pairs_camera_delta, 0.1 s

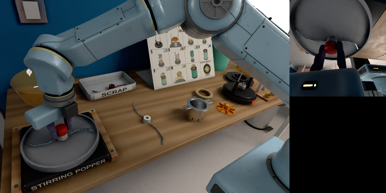R -213 80 476, -11 81 57, 59 -41 70, 31. Camera 440, 11 -82 -57

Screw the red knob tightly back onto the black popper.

position x=+3 y=+3 z=-3 rotation rx=-2.0 ry=+14.7 rz=+10.2 grip=-31
